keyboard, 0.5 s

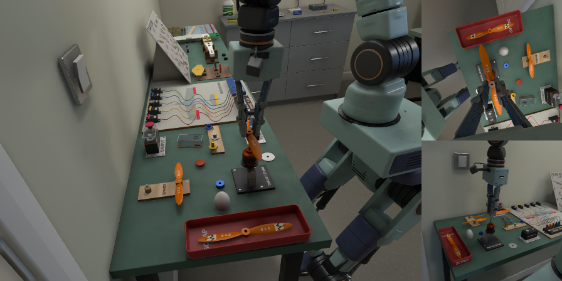R 63 330 521, -6 100 0, -99 -6 -11, 17. Camera 494, -4 57 82, 100 8 0

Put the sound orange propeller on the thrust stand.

> f9 x17
